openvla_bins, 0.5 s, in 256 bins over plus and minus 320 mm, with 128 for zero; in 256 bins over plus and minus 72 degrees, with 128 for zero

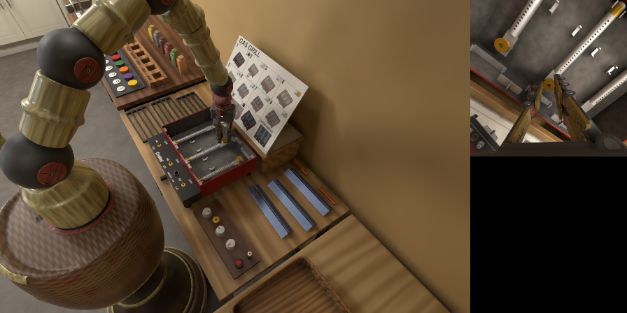R -46 -83 1155, 1 62 78, -97 -18 15, 23. Base. Camera 946, 0 -62 -78

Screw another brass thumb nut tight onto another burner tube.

128 129 129 129 167 177 26 128 128 128
